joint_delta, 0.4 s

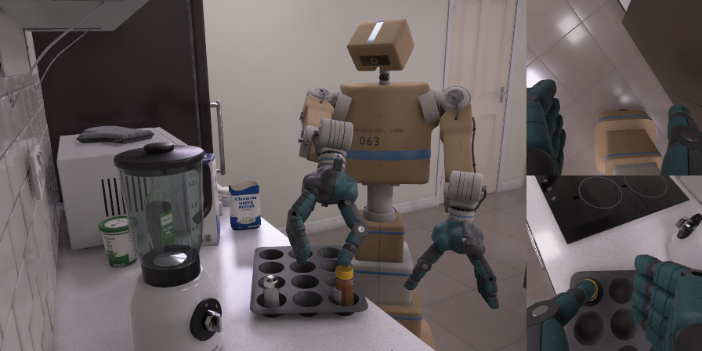R joints 75 9 39 4 -71 94, 882 -155 1038, 64 -4 -76, 11 -98 15, 56, tips 0 -43 181, 43 39 183, 14 39 183, -14 39 183, -43 39 183. L joints 39 3 83 10 -110 104, 609 149 828, 12 -9 -99, 1 -100 9, 156, tips 0 97 180, 43 -93 183, 14 -93 183, -14 -93 183, -43 -93 183. Torso joints 490. Camera 1676 -94 1409, -94 -21 -26, -21 98 -4

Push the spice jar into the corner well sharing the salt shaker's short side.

R487497502495505499499t500500499i500500499m500500499r500501500 L502500497500501500500
